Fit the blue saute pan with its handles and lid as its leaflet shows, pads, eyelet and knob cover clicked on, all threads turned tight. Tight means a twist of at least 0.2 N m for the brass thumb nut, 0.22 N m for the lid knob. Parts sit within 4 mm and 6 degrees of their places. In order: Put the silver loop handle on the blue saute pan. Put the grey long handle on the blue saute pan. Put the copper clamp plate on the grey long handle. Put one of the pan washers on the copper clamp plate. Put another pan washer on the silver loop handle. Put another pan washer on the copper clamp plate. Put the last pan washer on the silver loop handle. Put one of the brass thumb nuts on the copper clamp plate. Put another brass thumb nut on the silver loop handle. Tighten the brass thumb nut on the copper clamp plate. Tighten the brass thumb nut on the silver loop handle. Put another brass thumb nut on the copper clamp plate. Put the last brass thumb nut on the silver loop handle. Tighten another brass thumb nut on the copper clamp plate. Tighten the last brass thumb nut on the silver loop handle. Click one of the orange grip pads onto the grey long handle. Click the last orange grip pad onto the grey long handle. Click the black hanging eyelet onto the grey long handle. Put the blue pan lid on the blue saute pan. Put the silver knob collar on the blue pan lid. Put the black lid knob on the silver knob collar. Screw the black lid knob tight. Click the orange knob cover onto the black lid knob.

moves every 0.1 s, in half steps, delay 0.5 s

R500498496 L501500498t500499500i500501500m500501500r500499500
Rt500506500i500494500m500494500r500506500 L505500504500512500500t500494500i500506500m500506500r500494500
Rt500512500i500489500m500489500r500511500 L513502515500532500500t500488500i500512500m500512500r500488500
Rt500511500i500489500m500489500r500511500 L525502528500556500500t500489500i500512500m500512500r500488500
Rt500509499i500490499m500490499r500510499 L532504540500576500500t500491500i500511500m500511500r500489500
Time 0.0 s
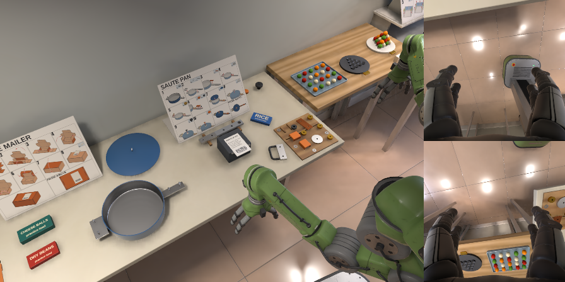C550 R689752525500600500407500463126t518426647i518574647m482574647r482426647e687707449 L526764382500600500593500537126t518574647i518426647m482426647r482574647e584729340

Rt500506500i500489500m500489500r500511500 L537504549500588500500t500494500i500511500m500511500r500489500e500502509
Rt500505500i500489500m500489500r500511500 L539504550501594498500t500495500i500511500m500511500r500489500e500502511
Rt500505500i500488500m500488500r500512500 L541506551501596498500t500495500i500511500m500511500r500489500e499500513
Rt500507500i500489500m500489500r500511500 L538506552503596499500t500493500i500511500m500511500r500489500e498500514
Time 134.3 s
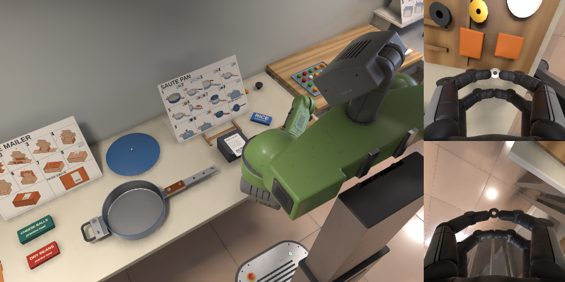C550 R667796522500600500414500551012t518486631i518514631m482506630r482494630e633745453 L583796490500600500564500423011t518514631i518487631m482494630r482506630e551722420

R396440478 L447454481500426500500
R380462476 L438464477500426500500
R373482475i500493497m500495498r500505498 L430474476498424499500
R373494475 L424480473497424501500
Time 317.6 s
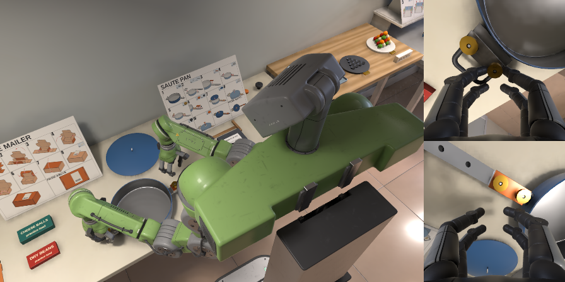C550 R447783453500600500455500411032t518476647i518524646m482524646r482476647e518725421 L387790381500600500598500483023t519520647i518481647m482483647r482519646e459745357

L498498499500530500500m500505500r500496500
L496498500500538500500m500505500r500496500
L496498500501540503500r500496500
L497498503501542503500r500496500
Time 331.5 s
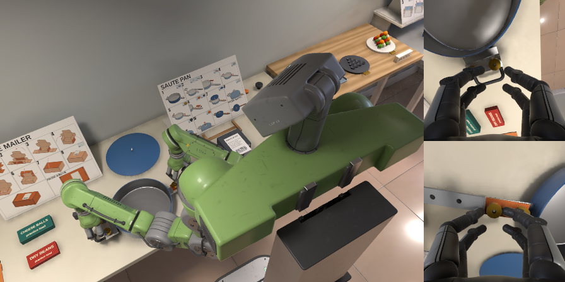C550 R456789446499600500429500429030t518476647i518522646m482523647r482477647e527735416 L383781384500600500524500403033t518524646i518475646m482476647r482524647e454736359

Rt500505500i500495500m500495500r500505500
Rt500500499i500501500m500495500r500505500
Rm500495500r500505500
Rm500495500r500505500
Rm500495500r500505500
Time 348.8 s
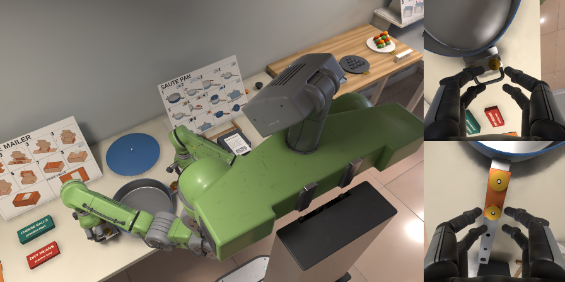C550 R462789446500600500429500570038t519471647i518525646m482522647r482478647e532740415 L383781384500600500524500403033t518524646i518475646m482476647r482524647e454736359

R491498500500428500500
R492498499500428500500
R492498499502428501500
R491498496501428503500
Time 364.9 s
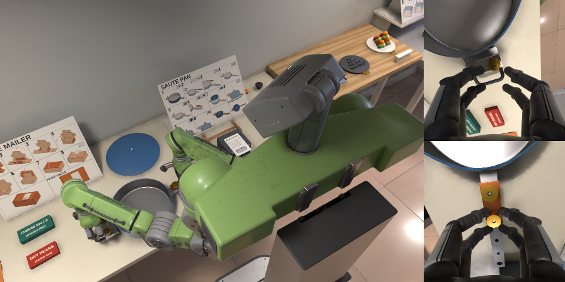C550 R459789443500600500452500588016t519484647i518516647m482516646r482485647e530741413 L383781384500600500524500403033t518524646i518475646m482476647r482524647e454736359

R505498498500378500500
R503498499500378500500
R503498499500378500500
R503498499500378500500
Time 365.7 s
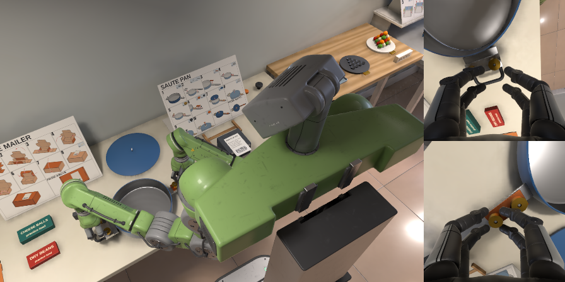C550 R460789442500600500400500495017t519483646i518516646m482517646r482483647e531740413 L383781384500600500524500403033t518524646i518475646m482476647r482524647e454736359

R497500507500500500500
R494498508
R492496509
R493498510
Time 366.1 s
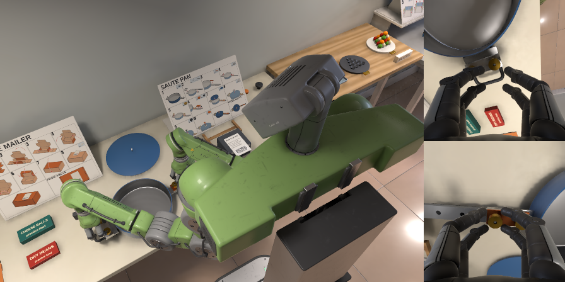C550 R460789443500600500424500435026t519479646i518521646m482521646r482479647e530739413 L383781384500600500524500403033t518524646i518475646m482476647r482524647e454736359

R496500509
hold
R502498501
hold
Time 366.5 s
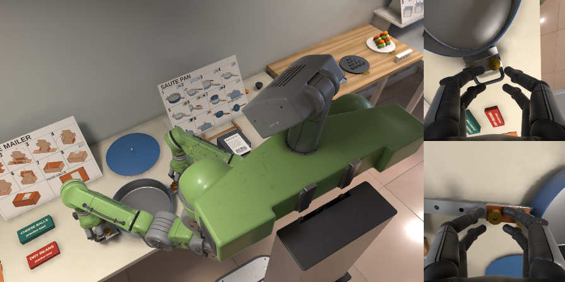C550 R458789444500600500424500435032t519476646i518524647m482524647r482476647e529738414 L383781384500600500524500403033t518524646i518475646m482476647r482524647e454736359

hold
R499498502t500504500i500496500m500495500r500505500
R497498503
Rt500504500i500496500m500495500r500505500
Rt500504500i500495500m500495500r500505500
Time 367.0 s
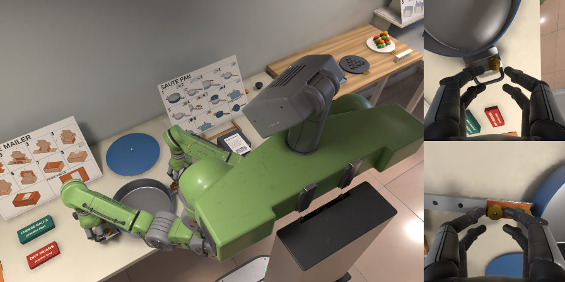C550 R457789446500600500424500435031t519476646i518523646m482524647r482476647e528737415 L383781384500600500524500403033t518524646i518475646m482476647r482524647e455736359

Rt500504500m500495500r500505500
Rt500499500i500501500m500495500r500505500
R503500499i500501500m500495500r500505500
Rm500495500r500505500
Rm500495500r500505500
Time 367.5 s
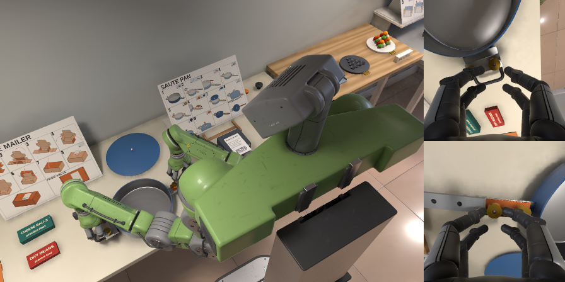C550 R456789446500600500424500435024t519480646i518520646m482519647r482481647e527736416 L383781384500600500524500403033t518524646i518475646m482476647r482524647e454736359

R503500499500502500500m500495500r500506500
R504500500500516500500m500495500r500506500
R508498501500532500500m500495500r500506500
R509498504500540500500t500507498i500490497m500491496r500509496
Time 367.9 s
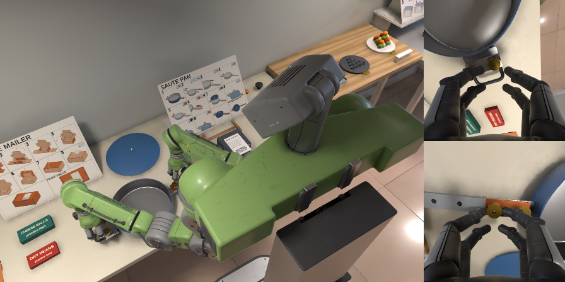C550 R456789446500600500424500435024t519480647i518520647m482514647r482486647e527736416 L383781384500600500524500403033t518524646i518475646m482476647r482524647e455736359

R509498504500540500500t500520492i500471487m500474484r500526484
R508498501500540500500t500530484i500457474m500461470r500539469
R508498501502540501500t500531482i500455470m500460467r500540466
R510498502502540501500i500456471m500460468r500540467
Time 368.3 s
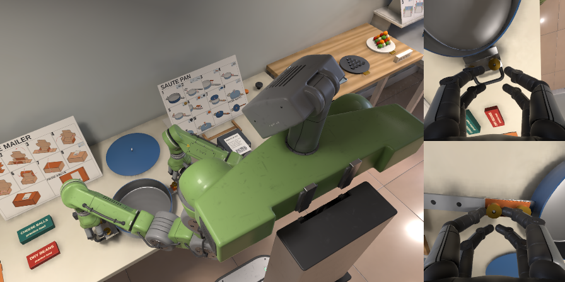C550 R456789446500600500421500438024t519479647i518520647m482508647r482492647e527736416 L383781384500600500524500403033t518524646i518475646m482476647r482524647e454736359

R510498502500540500500t501531483r500539468
R510498498498542499500
R509496495500538500500i500458473
R506496492500524500500
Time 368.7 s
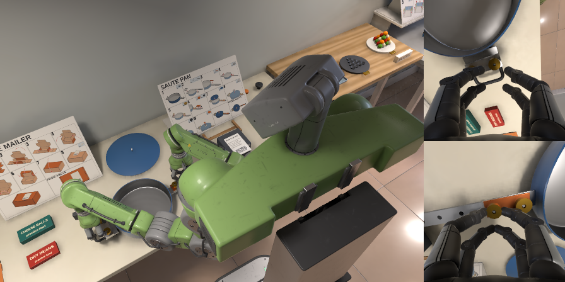C550 R458789447500600500407500463019t518482646i518518646m482505645r482496646e528737416 L383781384500600500524500403033t518524646i518475646m482476647r482524647e454736359

R504498491
hold
hold
Rt501523489i500467482m500468478r500532478
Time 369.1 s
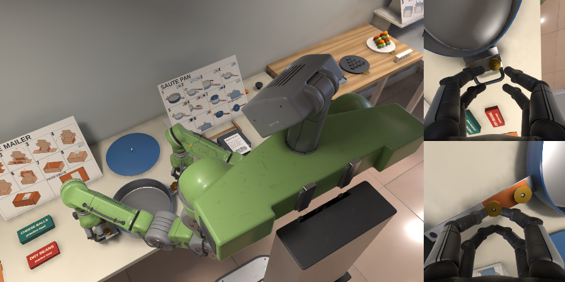C550 R459789448500600500400500492015t518484645i518515645m482505645r482496645e529738416 L383781384500600500524500403033t518524646i518475646m482476647r482524647e454736359

Rt500508497i500488495m500488494r500512494
Rt500499500i500501500m500500501r500499500
Rt500499500i500501500m500501500
Rt500499500i500501500m500501500r500499500
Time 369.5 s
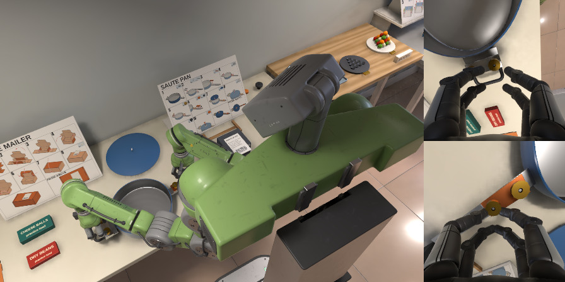C550 R460789448500600501400500502015t518484645i518515645m482505645r482496645e529739416 L383781384500600500524500403033t518524646i518475646m482476647r482524647e455736359

R502498496t500499499i500502500m500502499r500499499
Rt501495500i500506500m500507500r500494500
Rt501492500i500508500m500515500r500486500
Rt501491501i500505501m500514501r500485501
Rt501496501m500510501
R503500499499496502500t500501500
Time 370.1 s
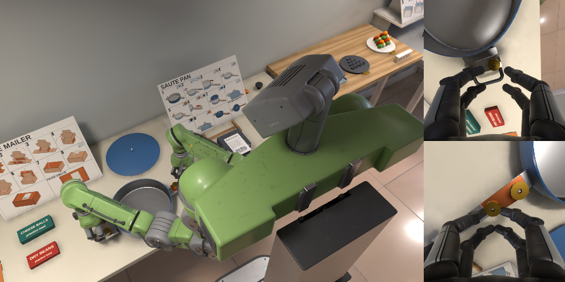C550 R460789448500600501400500503021t517480646i518517646m482507646r482493646e529738416 L383781384500600500524500403033t518524646i518475646m482476647r482524647e454736359

R499498497499472502500t500504500m500502500r500497500
R495498496500448500500t500504500
R493496495500436500500m500501500
R493496495500434500500
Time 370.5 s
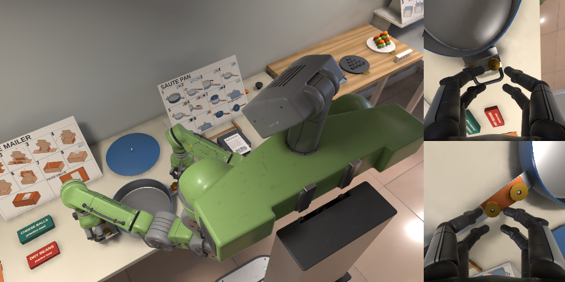C550 R459789447500600500400500502036t518471646i518524646m482520646r482480646e529738416 L383781384500600500524500403033t518524646i518475646m482476647r482524647e454736359

R493498495502434501500t500501500
R494500493500438500500
R498500495500460500500
Ri500502500
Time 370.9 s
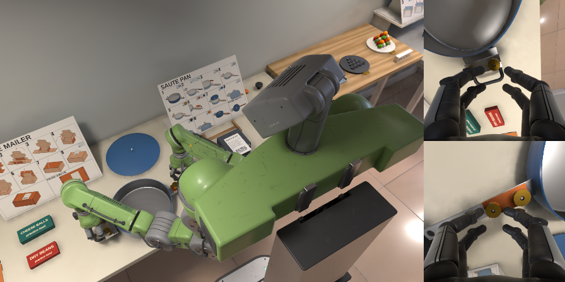C550 R458789447500600500403500478033t519475646i518524647m482523647r482476647e529738416 L383781384500600500524500403033t518524646i518475646m482476647r482524647e454736359

R503498499i500503500
R503498499500500500500
hold
Ri500504501
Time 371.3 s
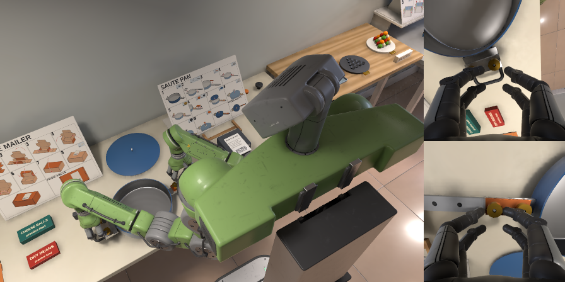C550 R457789446500600500422500437030t519476646i518522646m482523647r482476647e527737416 L383781384500600500524500403033t518524646i518475646m482476647r482524647e454736359

R503498497t500502500i500500501m500497500r500503500
R504498495t500505500i500497501m500495500r500505500
R506498492i500496500m500495500
R507500494t500504500i500495500m500495500r500505500
Rt500502500i500494500m500495500r500505500
Rt500499500i500499500m500495500r500505500
Rt500499500m500495500r500505500
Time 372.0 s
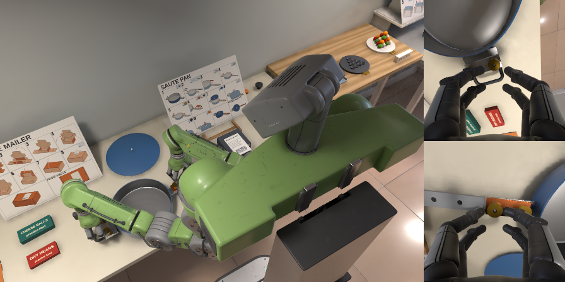C550 R457789446500600500424500435030t519477646i518523646m482523647r482476647e527736416 L383781384500600500524500403033t518524646i518475646m482476647r482524647e454736359

Ri500500499m500495500r500505500
Rm500495500r500505500
Rm500495500r500505500
R503500499500502500500m500495500r500505500
